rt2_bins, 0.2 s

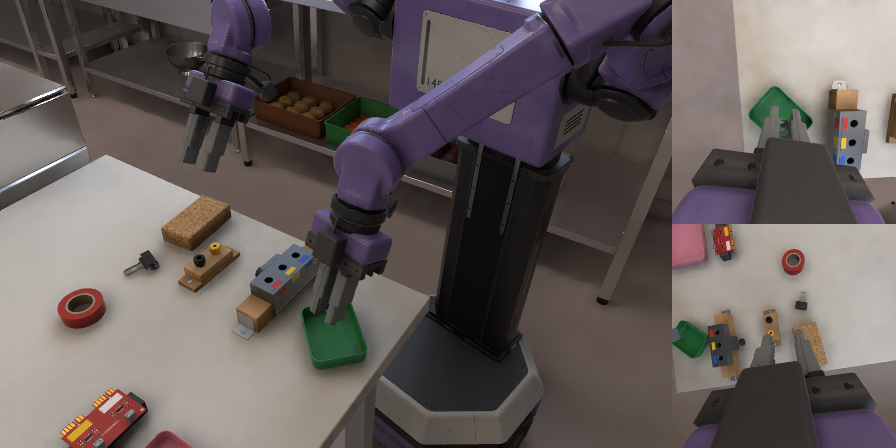R 559 -175 165, 56 9 -82, 17 -98 1, 32. L 573 114 71, 37 0 -93, 0 -100 0, 17. Camera 926 475 608, -56 -55 -62, -70 71 0

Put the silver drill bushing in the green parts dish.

0 128 128 128 128 128 128 169 128 128 117 128 128 128 255
